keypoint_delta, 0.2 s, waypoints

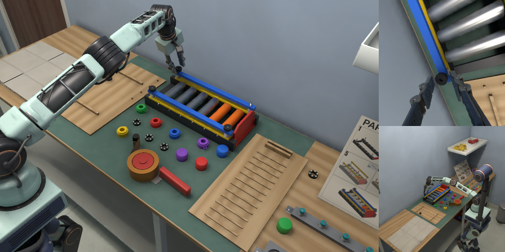R -33 799 1176, 19 95 26, -66 32 -68, 40. Base. Camera 924, 2 70 71, 100 -2 0

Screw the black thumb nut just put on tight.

R500500500477501514523499486 B500500500
